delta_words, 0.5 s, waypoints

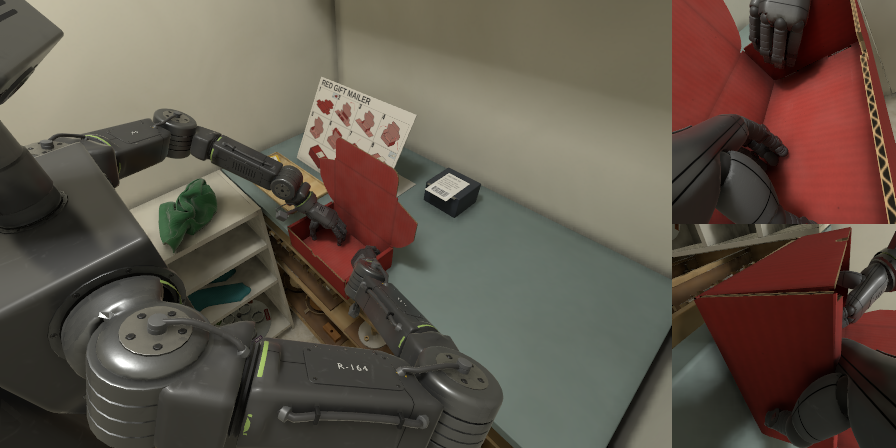R 63 678 525, 55 75 38, -57 1 82, 4, tips 12 30 104, 17 46 104, 4 48 104, -10 48 102, -24 48 91. L -64 690 646, 0 100 -1, -96 0 27, 62, tips 13 -2 104, 18 -76 105, 3 -76 105, -11 -77 102, -23 -77 91. Base. Camera 1488, -4 70 72, 100 6 0

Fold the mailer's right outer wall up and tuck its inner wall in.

R right 2 down 10 near 2 tipaway 1 close 4t501510497i501496499m500499500r500498499l501499500 L down 2 tipaway 0 close 1t500500500i500502500m500500501r500500500l500499500 B500500500
